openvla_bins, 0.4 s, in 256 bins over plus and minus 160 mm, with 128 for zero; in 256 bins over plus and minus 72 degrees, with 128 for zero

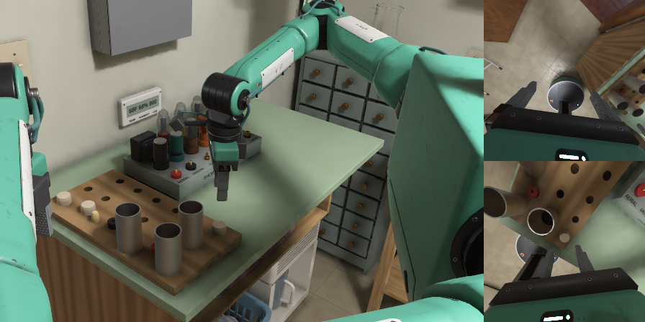R -44 57 996, -7 87 49, -15 -49 86, 43. L -275 118 592, -6 87 48, 14 -47 87, 110. Base. Camera 1572, 6 -87 -49

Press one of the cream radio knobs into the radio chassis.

125 169 150 128 127 127 100 128 128 128 128 128 128 255 128 128 128
